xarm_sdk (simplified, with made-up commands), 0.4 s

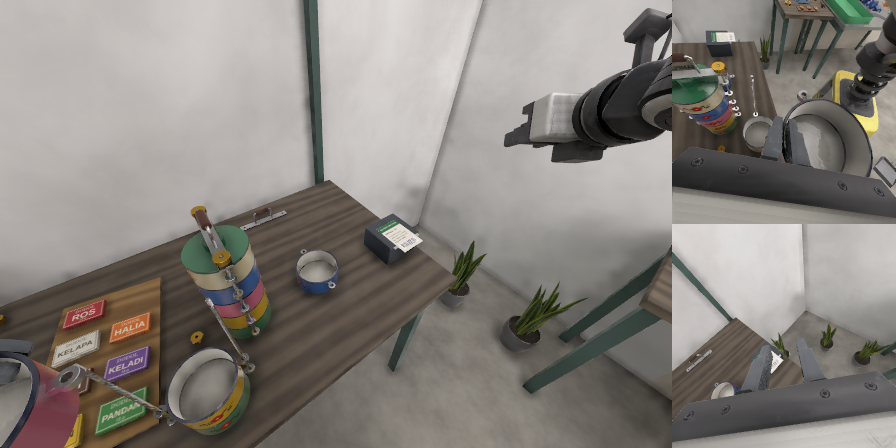R 476 -334 434, 81 -14 -58, -17 -99 0, 34. L 232 270 366, 6 -76 -64, -100 -8 0, 7. Base. Head -5 42. Camera 124 -7 601, 74 -6 -67, -9 -100 0
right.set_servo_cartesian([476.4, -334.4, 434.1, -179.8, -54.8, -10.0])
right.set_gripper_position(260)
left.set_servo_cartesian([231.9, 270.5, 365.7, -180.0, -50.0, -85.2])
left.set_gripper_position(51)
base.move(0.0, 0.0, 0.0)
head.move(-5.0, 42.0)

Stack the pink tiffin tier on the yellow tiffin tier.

right.set_servo_cartesian([476.1, -334.4, 434.6, -179.8, -54.9, -10.1])
left.set_servo_cartesian([242.3, 264.7, 366.1, -180.2, -50.0, -85.1])
left.set_gripper_position(0)
